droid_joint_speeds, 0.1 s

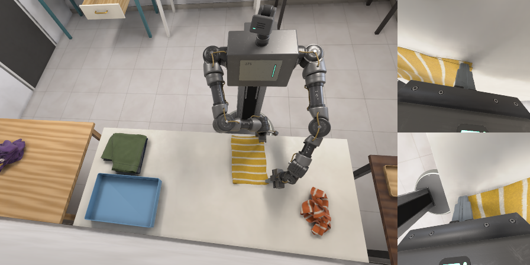R joints 70 -7 -112 94 -61 -23 -82, 344 78 816, 1 17 -98, 100 1 1, 0. L joints 71 12 -108 43 -44 27 43, 631 102 817, -1 -50 -86, 100 5 -4, 0. Torso joints 822. Base. Camera 979 -124 2270, -41 -15 -90, -10 99 -12

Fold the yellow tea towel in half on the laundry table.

[0.00, 0.00, 0.00, 0.00, 0.00, 0.00, 0.00, 0.96, 0.00, 0.00, 0.00, 0.00, 0.00, 0.00, 0.00, 0.98, 0.000, 0.000, 0.000, 0.00]
